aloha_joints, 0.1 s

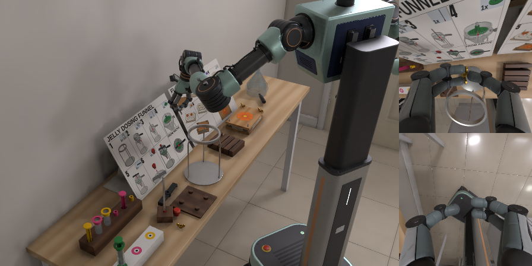R joints -31 42 111 37 -74 154, 270 -392 106, 1 2 -100, -76 -64 -2, 19, tips 0 -18 129, 12 17 130, -12 18 131. L joints -10 60 112 45 -91 127, 394 488 263, 7 23 -97, 32 -93 -19, 3, tips 0 11 129, 12 -9 130, -12 -9 130. Torso joints 914. Base. Camera -1065 1182 1229, 73 -40 -56, -47 -88 1
[-0.179, 1.046, 1.947, 0.783, -1.592, 2.213, 0.02, 0.000, 0.011, 0.129, 0.012, -0.009, 0.130, -0.012, -0.009, 0.130, -0.544, 0.733, 1.944, 0.647, -1.299, 2.691, 0.15, 0.000, -0.018, 0.129, 0.012, 0.017, 0.130, -0.012, 0.018, 0.131, 0.914, 0.000, 0.000, 0.000]

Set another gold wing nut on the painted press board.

[-0.173, 1.040, 1.935, 0.782, -1.589, 2.201, 0.00, 0.000, 0.007, 0.127, 0.012, -0.005, 0.129, -0.012, -0.006, 0.129, -0.535, 0.721, 1.945, 0.636, -1.313, 2.689, 0.15, 0.000, -0.018, 0.129, 0.012, 0.017, 0.130, -0.012, 0.018, 0.130, 0.914, -0.038, -0.024, -0.091]
